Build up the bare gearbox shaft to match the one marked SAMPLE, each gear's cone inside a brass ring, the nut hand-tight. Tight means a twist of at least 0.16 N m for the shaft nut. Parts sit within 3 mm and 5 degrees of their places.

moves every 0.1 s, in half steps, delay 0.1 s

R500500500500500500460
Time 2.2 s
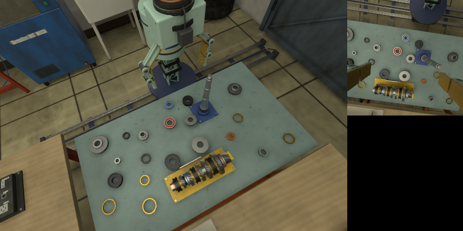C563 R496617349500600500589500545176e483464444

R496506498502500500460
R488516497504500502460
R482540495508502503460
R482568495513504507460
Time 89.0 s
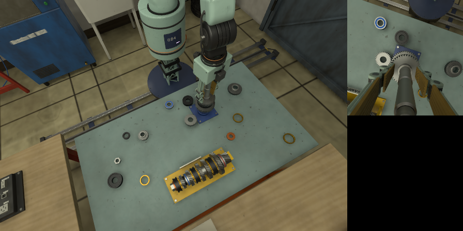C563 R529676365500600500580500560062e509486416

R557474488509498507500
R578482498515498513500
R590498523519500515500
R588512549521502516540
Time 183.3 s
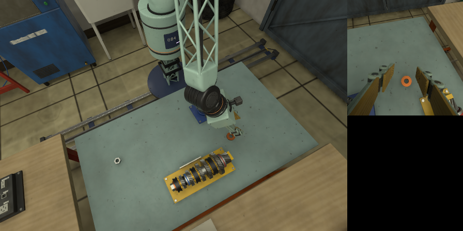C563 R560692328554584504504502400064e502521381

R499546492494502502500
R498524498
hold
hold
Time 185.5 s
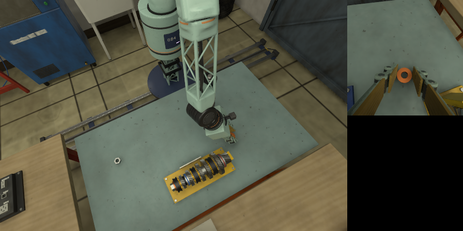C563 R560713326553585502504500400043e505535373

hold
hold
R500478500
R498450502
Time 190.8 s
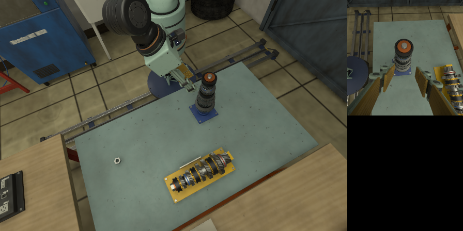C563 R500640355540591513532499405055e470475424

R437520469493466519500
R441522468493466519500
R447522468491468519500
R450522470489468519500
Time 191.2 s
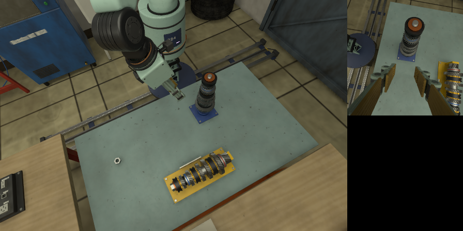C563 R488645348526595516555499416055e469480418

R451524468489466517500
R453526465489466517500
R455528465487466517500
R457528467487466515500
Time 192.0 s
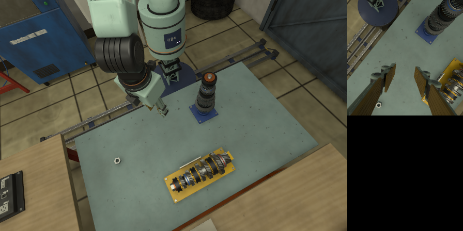C563 R468657333505600508589499454055e468487408

R451532464488464507500
R449534462490464505500
R445536460490464505500
R445536462490464505500
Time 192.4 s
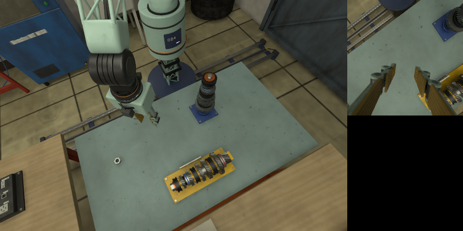C563 R456665324501600503598499481055e463493402

R441536462492464503500
R439536463494464502500
R439538461496464502500
R439538461496464502500
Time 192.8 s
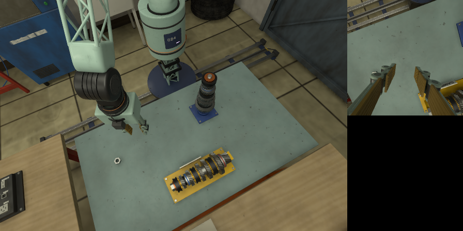C563 R443673316501600502600499509055e456501395

R437538461496464502500
R437538463496462502500
R437540461496462502500
R437542461496464502500
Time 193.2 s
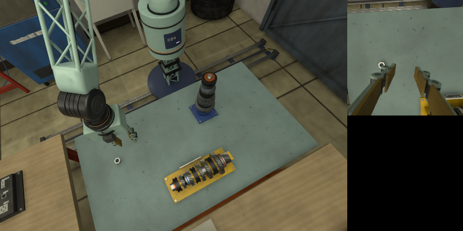C563 R429681307501600501593499537055e447511388

R437544463498464502500
R437548461498464502500
R441554462496466502500
R445562466496468502500
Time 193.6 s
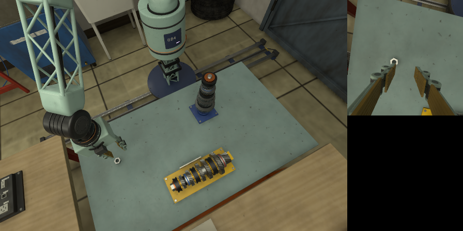C563 R416692299501600502580498560055e439524380

R458560473496476502500
R475552484496486502500
R490532495
hold
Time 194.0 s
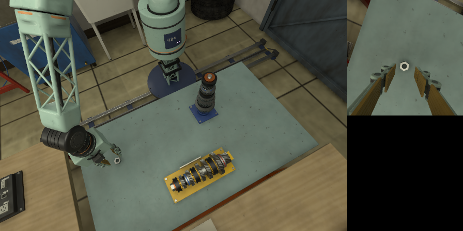C563 R411702296500600501574499567055e434534376

hold
R500498500498500500500
hold
hold
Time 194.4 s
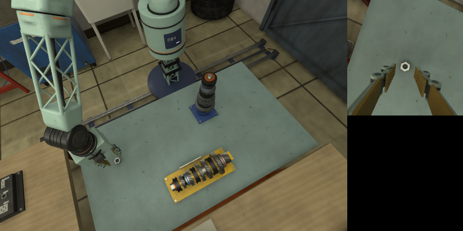C563 R411702296500600500574500567055e434534376

R502522500
R500542500
R500552500500502500500
R500544502
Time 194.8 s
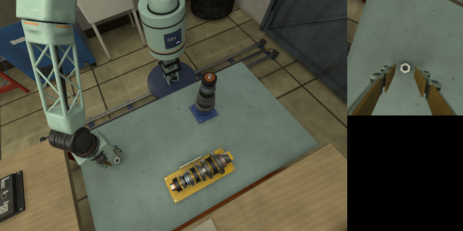C563 R411710296500600501574499567055e433539373

R500532500
R500522500
R500510500
hold
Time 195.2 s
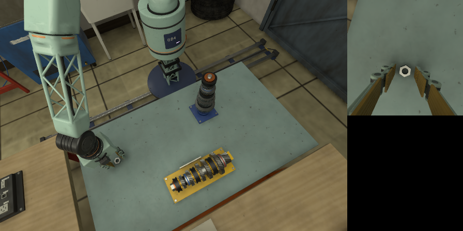C563 R411714296500600500574500567056e433542372

hold
R500500500500500500462
hold
hold
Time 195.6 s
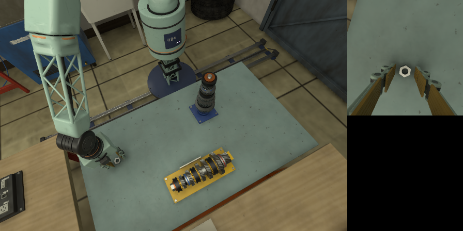C563 R411714296500600500574500567048e433542372

hold
hold
hold
hold
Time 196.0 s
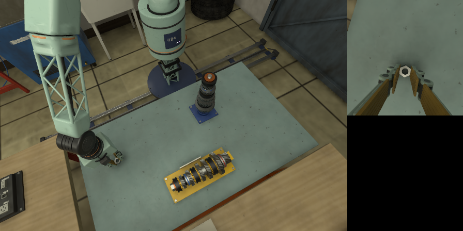C563 R411714296500600500574500567029e433542372

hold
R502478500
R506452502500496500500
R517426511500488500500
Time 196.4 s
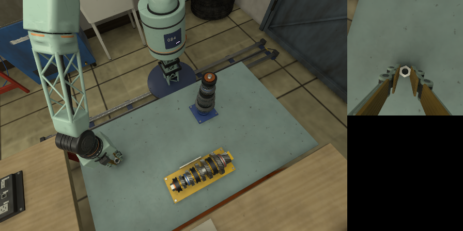C563 R412709296500600500574500568029e434538374

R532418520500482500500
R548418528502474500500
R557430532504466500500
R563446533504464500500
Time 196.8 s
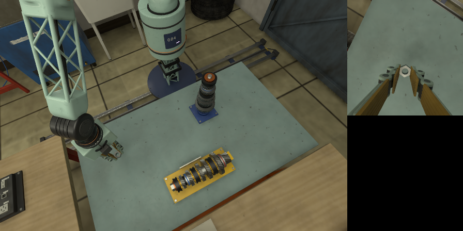C563 R423691302499600498556502583030e441521382

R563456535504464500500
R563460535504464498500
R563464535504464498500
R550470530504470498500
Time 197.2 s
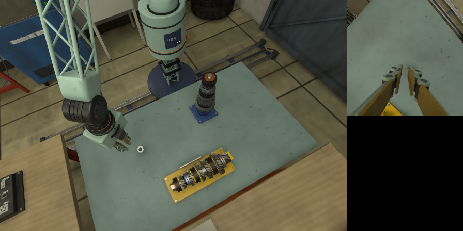C563 R435683309499600498535502594018e450510388

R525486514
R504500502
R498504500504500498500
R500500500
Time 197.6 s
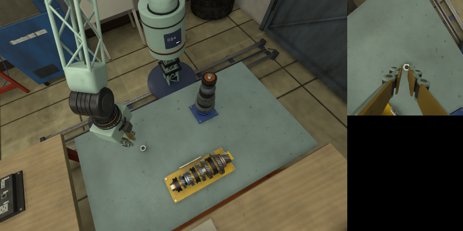C563 R438681311500600500529500596017e452508389

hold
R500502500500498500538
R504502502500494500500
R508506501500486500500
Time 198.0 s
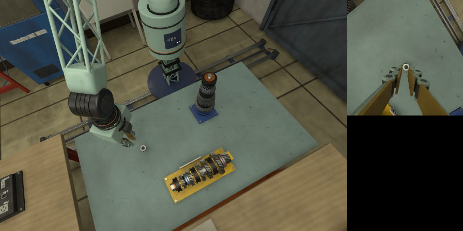C563 R438681311500600500525500597029e452509389

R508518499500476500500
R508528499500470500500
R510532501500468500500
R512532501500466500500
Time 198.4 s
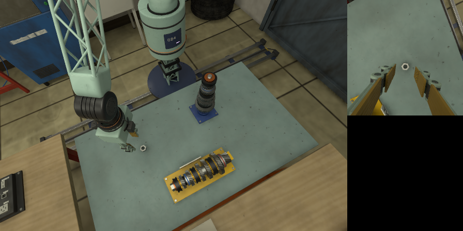C563 R440687312500600500502500600055e452512386

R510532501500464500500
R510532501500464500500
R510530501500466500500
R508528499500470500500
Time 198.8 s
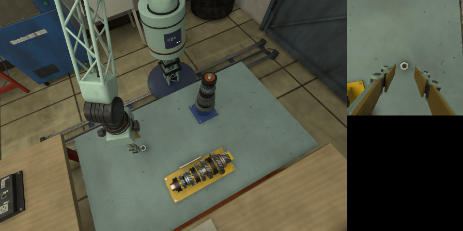C563 R443694312500600501475499597055e454516383

R506526500498474500500
R506526502498478498500
R504530502500486498500
R502528500500492500500
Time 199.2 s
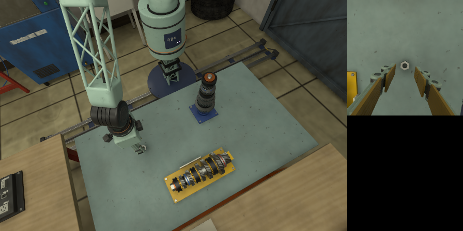C563 R444700312500600500462500593055e454520380

R502516500
hold
hold
hold
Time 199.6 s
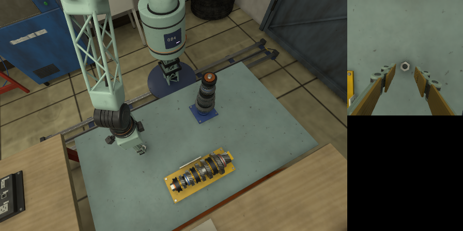C563 R444702312500600500461500592055e454521379

R498520500500498500500
R498542500
R500550498500498500500
R500542498
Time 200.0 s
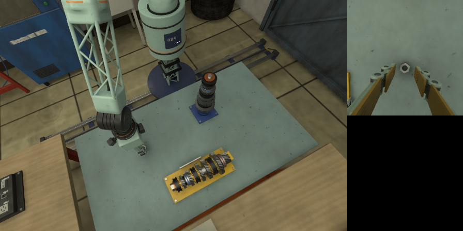C563 R444709312500600501460499592055e453526376

R500532500
R500524500
R500510500
hold
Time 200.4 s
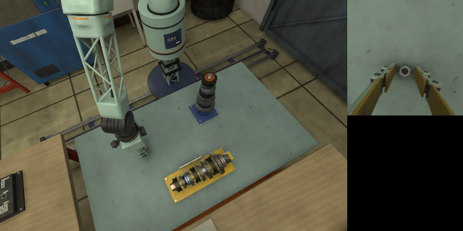C563 R444714312500600500460500591055e453530374

R500500500
R500498500500500500462
hold
hold
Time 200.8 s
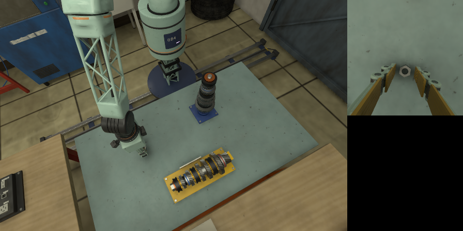C563 R444714312500600500460500591044e453530374

hold
hold
hold
hold
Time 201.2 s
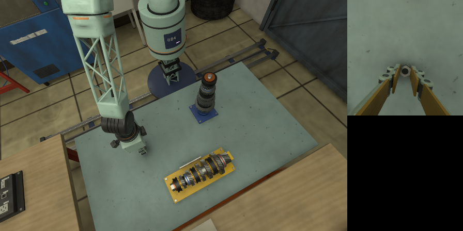C563 R444714312500600500460500591029e453530374

hold
R500480500
R504456502498498500500
R513428509500494500500
R523414514502492500500
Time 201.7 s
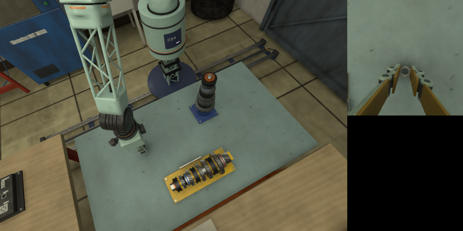C563 R446703313500600499457501590029e454522378

R538410521502486500500
R550416530504480500500
R561426537504478500500
R565430541504474500500
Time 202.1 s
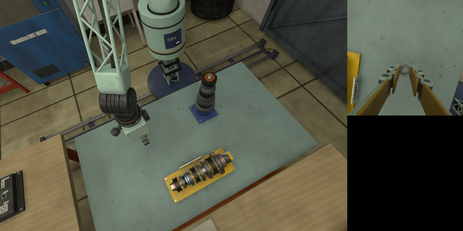C563 R457685320499600499444501583029e462507389

R569434543504472498500
R569436543504474498500
R569436543504474498500
R569434543504474498500
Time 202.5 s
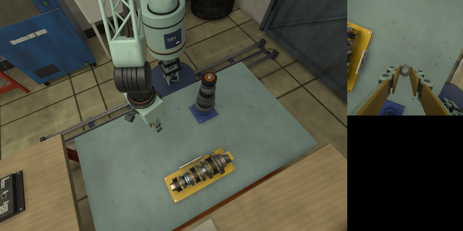C563 R472671329499600498428501570029e472494401

R567432543504474498500
R567430541504474498500
R567430539504474498500
R567430539504474500500
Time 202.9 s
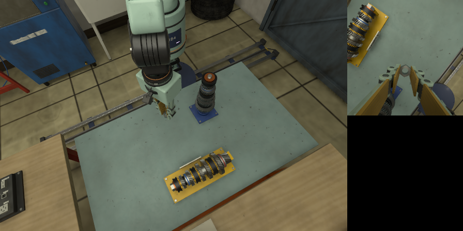C563 R486655338499600498416501554029e480482414

R567432539504474500500
R567432541504474498500
R569436543504474498500
R572440545504472498500
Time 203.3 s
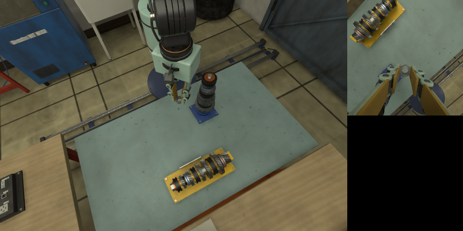C563 R501641347499600498407500537029e487473429

R576448548504472498500
R578454550504472498500
R578464554504470498500
R574474552504472498500
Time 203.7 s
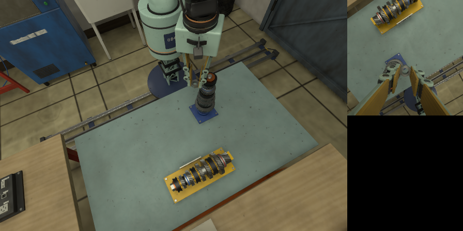C563 R517631359499600498401499515029e493466442

R564490545504478498500
R549502534504482498500
R530512520504488496500
R517514511504494496500
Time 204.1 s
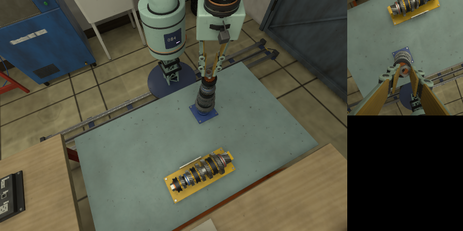C563 R526631365499600499400499504029e498465446

R506512504
R502504502
hold
hold
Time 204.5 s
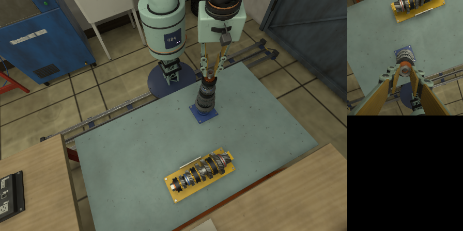C563 R527633366501600500400501503029e498466445

R500508500
R502512500
R502514498
R500510500
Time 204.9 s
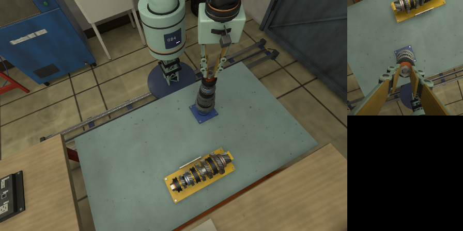C563 R527635366500600500400500503029e499466443

hold
hold
R500502500498534500500
R500502500498568500500
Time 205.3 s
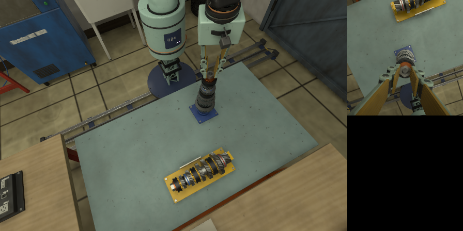C563 R527635366500600500401500514029e499466443

R500502500500578500500
R500502500500580500500
R500502500500580500500
R500502500500580500500
